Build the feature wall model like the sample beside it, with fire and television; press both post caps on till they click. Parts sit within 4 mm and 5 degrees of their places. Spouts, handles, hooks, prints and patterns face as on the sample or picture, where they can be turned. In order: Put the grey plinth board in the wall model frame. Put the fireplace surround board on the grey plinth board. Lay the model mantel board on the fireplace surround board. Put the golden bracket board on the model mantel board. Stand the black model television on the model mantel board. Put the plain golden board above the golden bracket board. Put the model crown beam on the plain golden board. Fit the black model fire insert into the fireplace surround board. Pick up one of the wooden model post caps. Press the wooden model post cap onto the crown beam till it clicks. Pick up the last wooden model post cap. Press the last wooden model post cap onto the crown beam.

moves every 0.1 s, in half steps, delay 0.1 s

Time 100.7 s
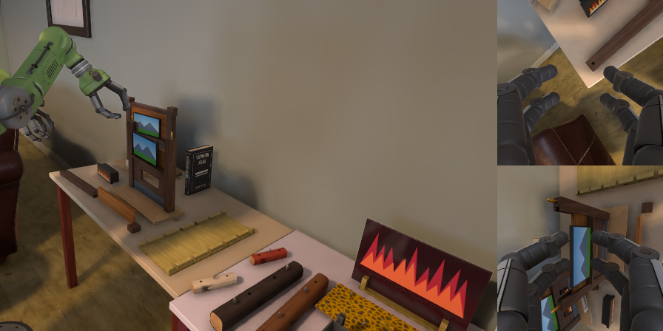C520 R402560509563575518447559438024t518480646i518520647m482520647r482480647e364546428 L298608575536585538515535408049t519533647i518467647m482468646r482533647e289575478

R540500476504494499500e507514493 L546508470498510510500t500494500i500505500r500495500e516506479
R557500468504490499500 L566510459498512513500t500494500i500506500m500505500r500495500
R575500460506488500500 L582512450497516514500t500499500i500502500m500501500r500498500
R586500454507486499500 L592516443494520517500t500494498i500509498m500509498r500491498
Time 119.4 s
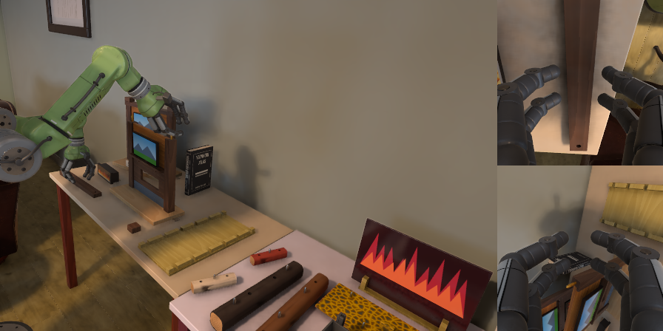C520 R455561483557568546469570435024t518480646i518520647m482520647r482480647e382566406 L335651563500600500437500422045t519531646i518470646m482469646r482530646e308575492

L499516499
hold
L500502497
Lt500496500i500502501m500503500r500498501
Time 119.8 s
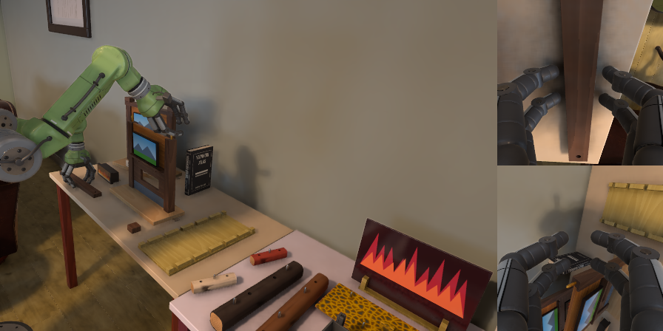C520 R454561483557568546469570435024t518480646i518520647m482520647r482480647e382566406 L335654563500600500437500422048t519532647i518468646m482468647r482532646e309576492

Lt500494500i500505501m500505500r500496501
Lt500494499i500505500r500495500
Lt500494500i500506500m500505500r500495500
Lt500494500i500506500m500505500r500494500
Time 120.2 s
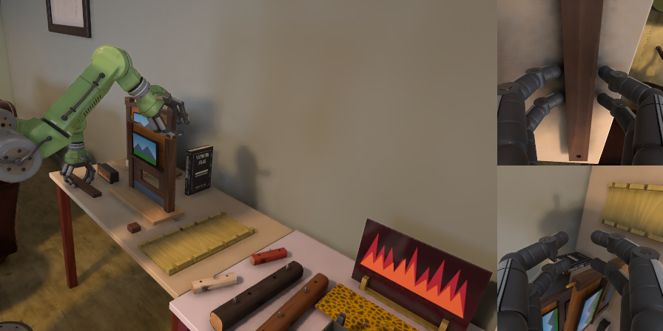C520 R454561483557568546469570435024t518480646i518520647m482520647r482480647e382566406 L335654563500600500437500422038t519526647i518471647m482473647r482528647e309576492

Lt500495500i500506500m500505500r500495500
Lt500500499i500506500m500505500r500495500
Lt500501500i500501500m500500499r500495500
Lt500497499i500503499m500502499r500498499
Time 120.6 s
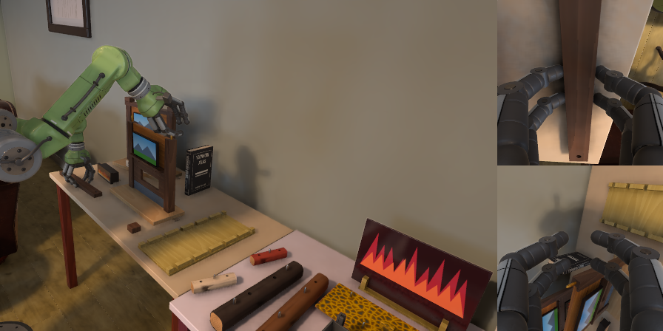C520 R455561483557568546469570435024t518480646i518520647m482520647r482480647e382566406 L335654563500600500437500422032t519523647i518475647m482476647r482524647e309576492

Lt500489497i500514496m500513496r500487496
Lt500482494i500525491m500525491r500477491
Lt500478491i500531487m500531487r500471487
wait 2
L499488499
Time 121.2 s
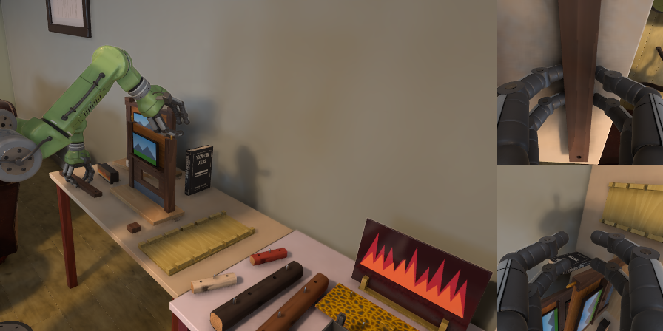C520 R455561483557568546469570435024t518480646i518520647m482520647r482480647e382566406 L335654563500600500437500422028t519520646i518477646m482477646r482521646e309576492

L499478499
L500462500
L501456499
L500460500
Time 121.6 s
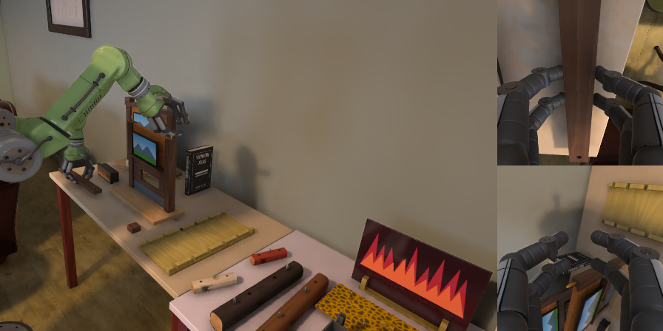C520 R454561483557568546469570435024t518480646i518520647m482520647r482480647e382566406 L335649563500600500437500422028t519520646i518477646m482477646r482521646e308576491

L499470499e500498500
L499484499e501502501
hold
hold
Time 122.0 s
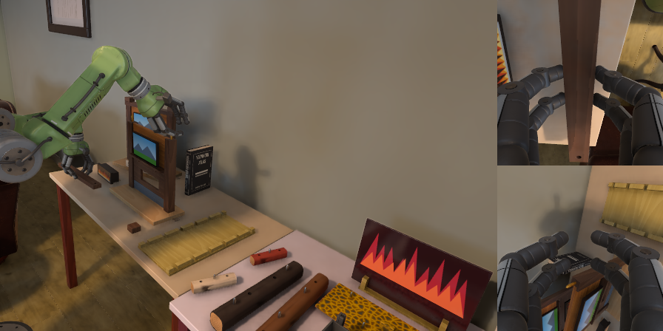C520 R454561483557568546469570435024t518480646i518520647m482520647r482480647e382566406 L335645563500600500437500422028t519520646i518477646m482477646r482521646e308575491

hold
L504484496
L512468492
L526454484
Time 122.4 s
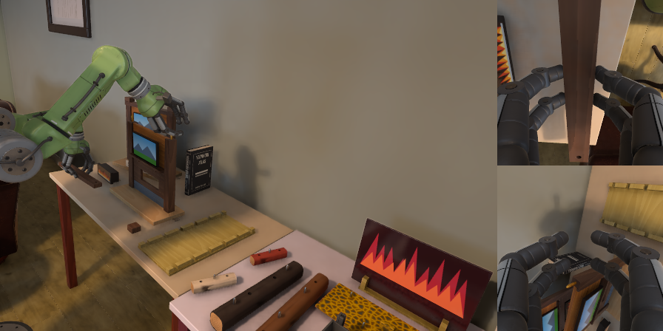C520 R454561483557568546469570435024t518480646i518520647m482520647r482480647e382566406 L336642563500600500437500422028t519520646i518477646m482477646r482521646e308574491

L542444477
L555436470
L562430466500502500500
L565428466
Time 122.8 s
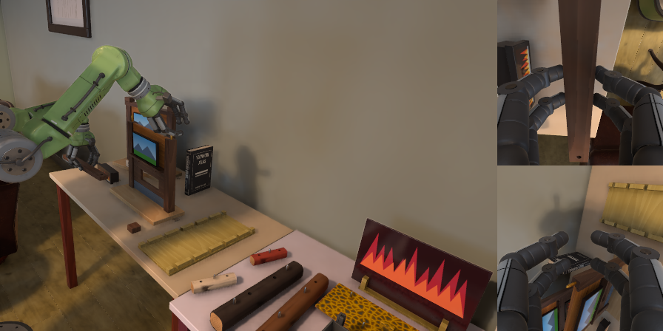C520 R454561483557568546469570435024t518480646i518520647m482520647r482480647e382566406 L345631558500600501437500422028t519520646i518477646m482477646r482521646e311571488

L565428466497502500500
L565430466497502500500
L565430466
L565428466500502500500e531466498
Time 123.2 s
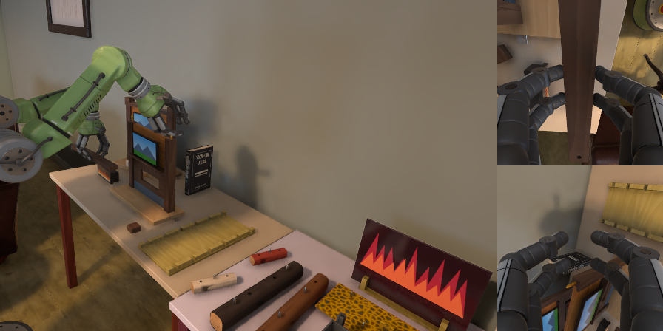C520 R455561483557568546469570435024t518480646i518520647m482520647r482480647e382566406 L359616551500600500436500423028t519520646i518477646m482477646r482521646e316565487

L565428466e532466502
L565430466499502499500
L565430466499502499500
L563430465499502499500
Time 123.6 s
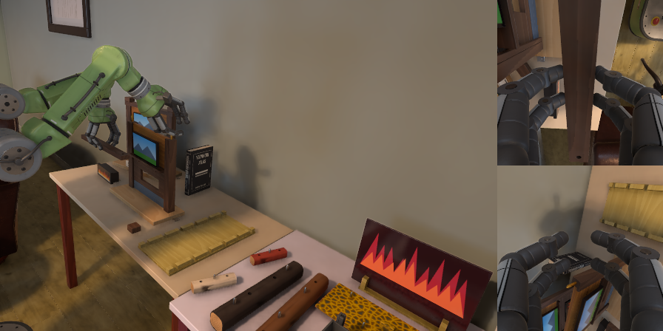C520 R455561483557568546469570435024t518480646i518520647m482520647r482480647e382566406 L375599543500600500435500424028t519520646i518477646m482477646r482521646e324555486

L563428468
L563428468500502500500
L565428469
L565430469500502500500
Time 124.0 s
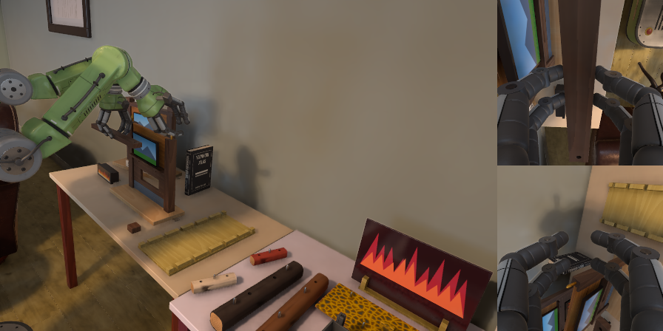C520 R455561483557568546469570435024t518480646i518520647m482520647r482480647e382566406 L387587537500600500434500425028t519520646i518477646m482477646r482521646e330546486

L567430472499504499500
L568434479
L568440491500504497500
L563458509e553462524
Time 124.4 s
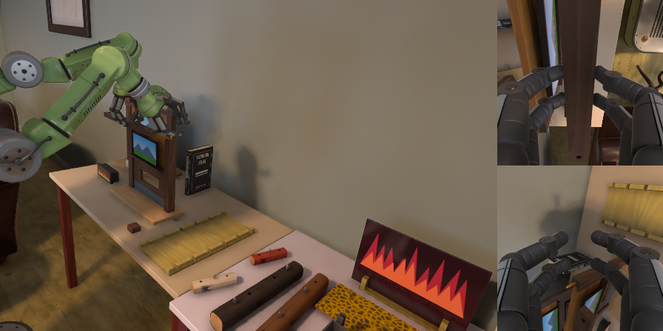C520 R455561483557568546469570435024t518480646i518520647m482520647r482480647e382566406 L402572532500600500432500426028t519520646i518477646m482477646r482521646e340532487

Re503500503 L554476526501504499500e551476531
L544492535
L539498538
L526504530
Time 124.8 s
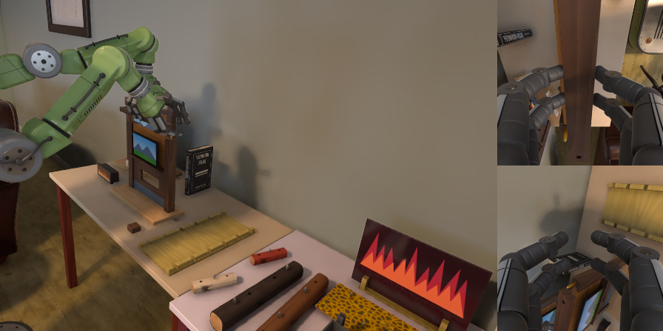C520 R455561483557568546469570435024t518480646i518520647m482520647r482480647e382566406 L414568537500600499431499428028t519520646i518477646m482477646r482521646e351525493

L515502522
L505502511
hold
hold
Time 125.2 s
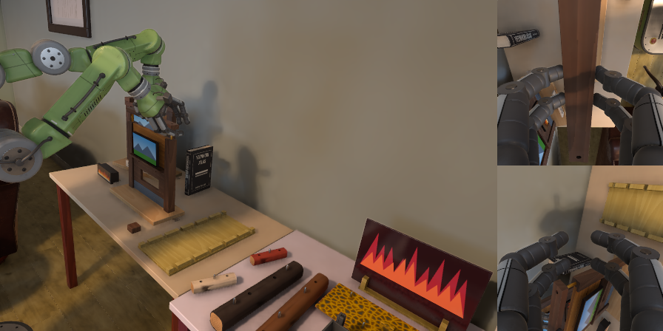C520 R455561483557568546469570435024t518480646i518520647m482520647r482480647e382566406 L417569541500600500431500428028t519520646i518477646m482477646r482521646e355522497

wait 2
Lm500530486r500473488
L496498498
L494498497
hold
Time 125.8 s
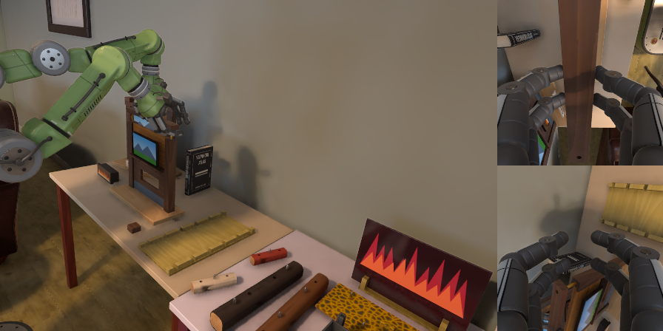C520 R455561483557568546469570435024t518480646i518520647m482520647r482480647e382566406 L417569541501600500431501428027t519520646i518477646m482478646r482521646e355523496

L496498498
hold
hold
L499504499
L499510499
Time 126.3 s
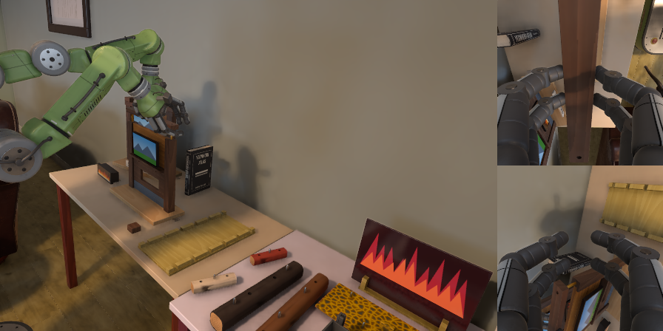C520 R455561483557568546469570435024t518480646i518520647m482520647r482480647e382566406 L417569541501600500431501428027t519521646i518477646m482478646r482521646e355523496

L497514500501502499500
L496512498
L496514498
L497516497
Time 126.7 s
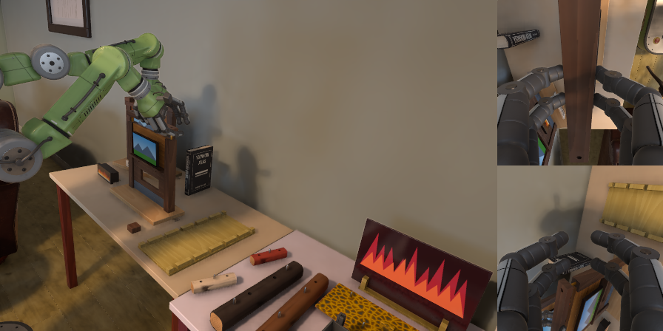C520 R455561483557568546469570435024t518480646i518520647m482520647r482480647e382566406 L417573541501600501430501429027t519521646i518477646m482478646r482521646e355526496

L499518499
L499518499
L497518497
L497514497
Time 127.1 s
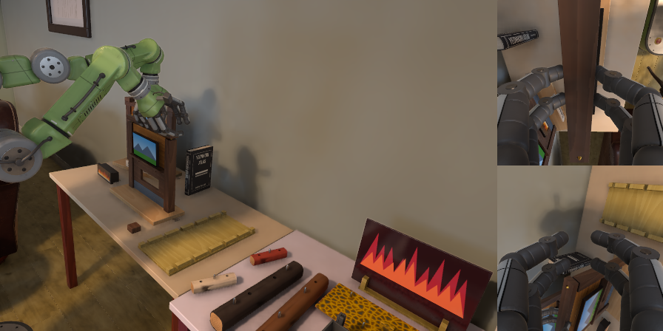C520 R455561483557568546469570435024t518480646i518520647m482520647r482480647e382566406 L417577541501600501430501429027t519520646i518477646m482478646r482521646e355529496

L496506498
hold
hold
L499500499
hold
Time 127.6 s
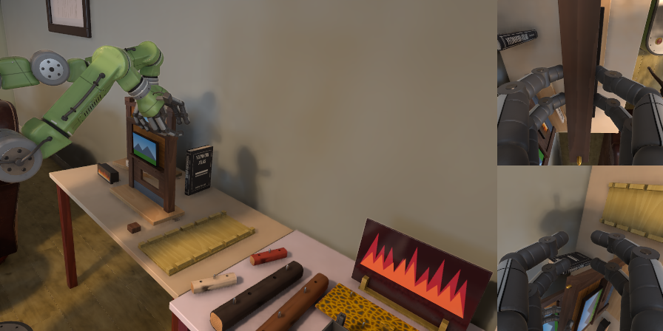C520 R455561483557568546469570435024t518480646i518520647m482520647r482480647e382566406 L417579541501600501430501429027t519520646i518477646m482478646r482521646e354530496

hold
Lt500484494i500523492m500523491r500479493
Lt500495498i500508498m500508498r500493498
Lt500501500i500499500m500499500r500501500
Lt500501500i500499500m500499500r500501500
Lt500501500i500499500m500499500r500501500
Lt500502500i500498500m500498500r500502500
Lt500504500i500497500m500497500r500503500
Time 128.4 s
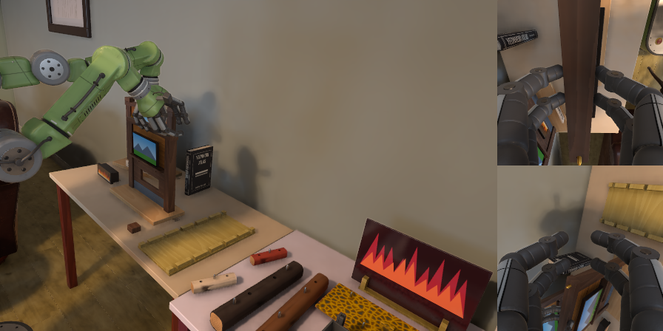C520 R455561483557568546469570435024t518480646i518520647m482520647r482480647e382566406 L417579541501600501430501429032t519523646i518474647m482475646r482524646e355530496

Lr500503500
Lt500503500i500499500m500499500
hold
L497496497t500503500i500498500m500498500r500503500
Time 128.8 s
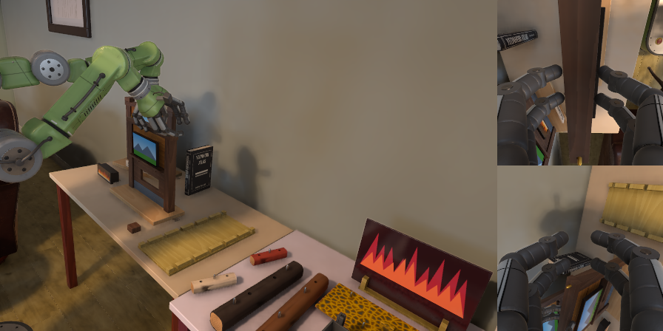C520 R455561483557568546469570435024t518480646i518520647m482520647r482480647e382566406 L417579541501600501430501429039t519527646i518472647m482473646r482527646e354530496

L497488497t500506500i500495500m500495500r500506500
L497476497m500495500
L497462500
L496458498
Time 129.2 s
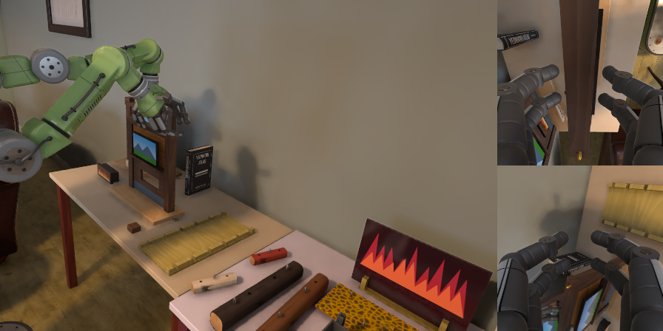C520 R455561483557568546469570435024t518480646i518520647m482520647r482480647e382566406 L417576541501600501430501429049t519533646i518468647m482468647r482532646e355529496

L496462498
L497474497
L499486499
hold
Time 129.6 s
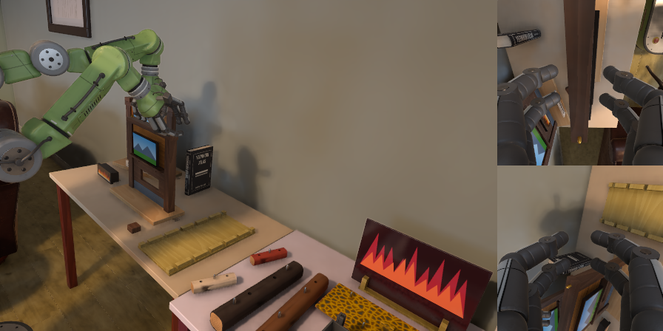C520 R455561483557568546469570435024t518480646i518520647m482520647r482480647e382566406 L417569541501600501430501429050t519533646i518467647m482468646r482533646e355523496

hold
Lm500499500r500501500
Lt500511502i500489502m500489502r500511502
Lt500534500i500466500m500465500r500534500
Lt500553490i500445490m500444490r500555490
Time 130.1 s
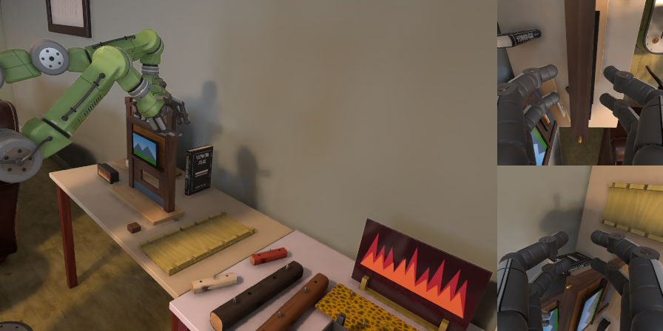C520 R455561483557568546469570435024t518480646i518520647m482520647r482480647e382566406 L417569541501600501430501429055t519536647i518465647m482465647r482535647e355523496

Lt500552480i500444480m500444480r500556480
Lt500534482i500462481m500463481r500538481
Lt500516489
hold
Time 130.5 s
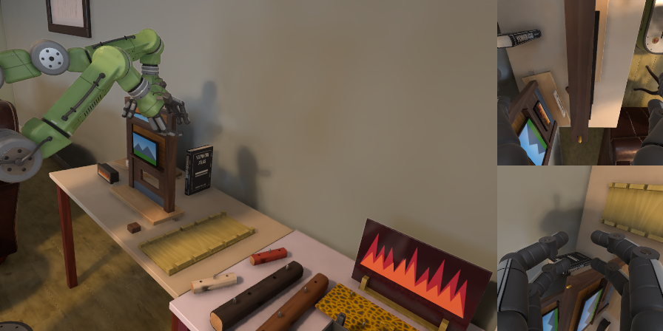C520 R455561483557568546469570435024t518480646i518520647m482520647r482480647e382566406 L417569541501600501430501429126t519592635i518404634m482404633r482596633e355523496

Lt500506494
Lt500501498
L496500498t500497501i500503501m500503502r500497502
L491502503501496499500t500494504i500506503m500506503r500494503
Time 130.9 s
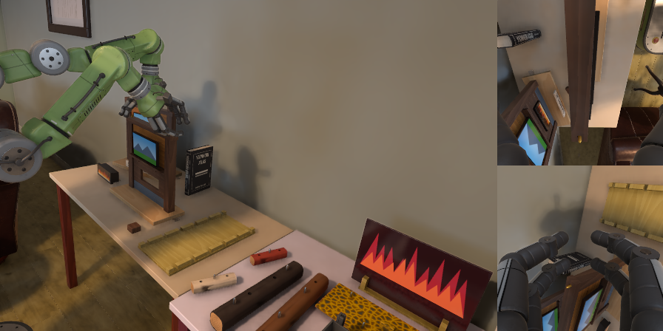C520 R455561483557568546469570435024t518480646i518520647m482520647r482480647e382566406 L417569541501600501430501429126t519602627i518398629m482399630r482602629e355523496

Re501498501 L484506507503490497500m500506504r500494504e490524501
L474512513507484493500t500495504i500506503m500505503r500494503
L466518519510478490500t500499501i500502502r500498502
L458522526510472488500t500494504i500510506m500511506r500489506
